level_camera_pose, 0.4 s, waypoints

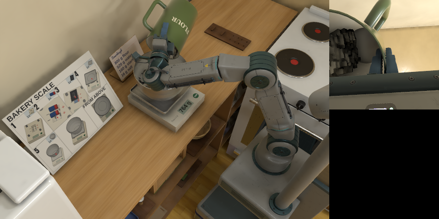R 4 800 946, 17 -22 96, -11 -97 -20, 6. Camera 1182, 0 82 58, 100 0 0
R501700487517478596489403480006

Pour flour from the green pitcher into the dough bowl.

R501700486517478596489403479000
